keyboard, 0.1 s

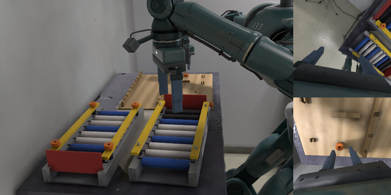R 172 531 1877, 1 100 1, -99 1 -11, 42. L 36 280 752, 1 100 0, -19 0 98, 110. Base. Camera 590, -2 35 94, 100 6 0

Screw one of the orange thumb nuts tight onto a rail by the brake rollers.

-
